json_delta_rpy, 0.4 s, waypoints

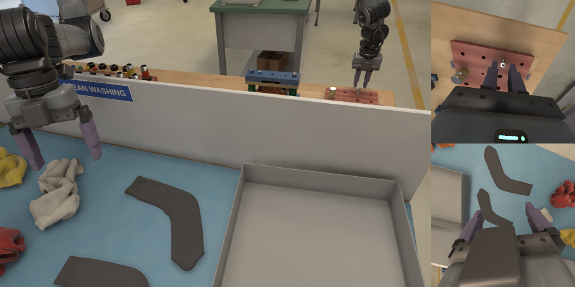R 598 -221 386, 24 0 -97, 0 -100 0, 94. L 74 699 70, 0 -1 -100, 48 88 -1, 25. Base. Camera 1017 15 727, -75 6 -66, 16 98 -9

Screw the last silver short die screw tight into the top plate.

{"right": {"position": {"x": 0.1, "y": 0.0, "z": 0.0}}, "left": {"position": {"x": 0.5, "y": -0.1, "z": -21.0}, "rotation": {"roll": 0.3, "pitch": 0.0, "yaw": -0.2}}, "base": {"forward": 0.1, "left": 0.1, "turn_left": 0.0}}
